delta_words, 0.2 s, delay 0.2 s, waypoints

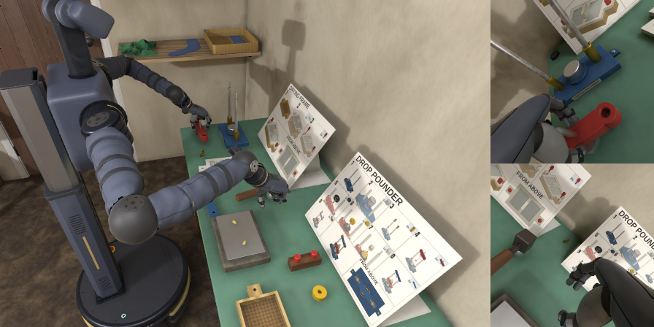R 96 685 691, 1 100 0, 89 -1 46, 40, tips 15 20 125, 24 75 126, 6 74 125, -10 40 66, -21 39 60. L -201 788 1297, -4 100 8, -93 -1 -38, 36, tips 15 -21 124, 24 -72 125, 6 -73 125, -10 -40 66, -22 -39 59. Base. Camera 837, 1 61 79, 100 -2 0

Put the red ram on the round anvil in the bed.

R right 0 tipaway 0 open 1t500500500i500500500m500500501r500500500l501500500 L down 15 ccw 1 close 9t500499500i500508500m500508500r500500500l500500500 B499500500
